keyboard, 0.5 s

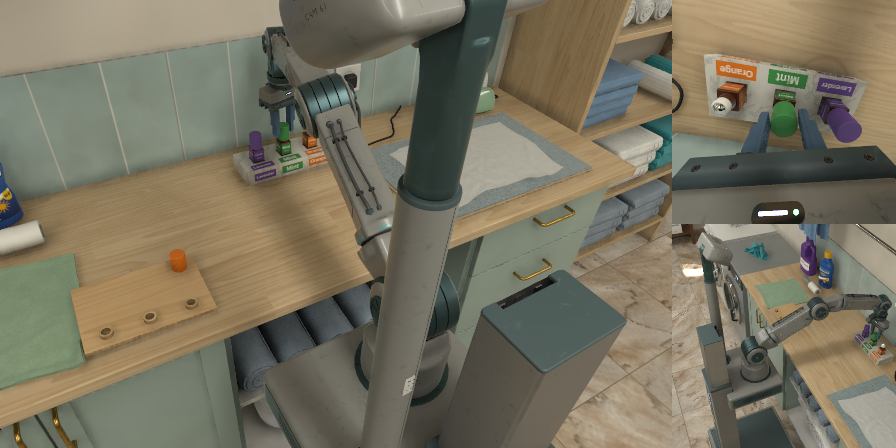R -111 667 1172, 0 100 0, -71 0 -71, 35. Base. Camera 778, 3 64 77, 100 -4 0

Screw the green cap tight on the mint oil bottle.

> w1 q17 z7
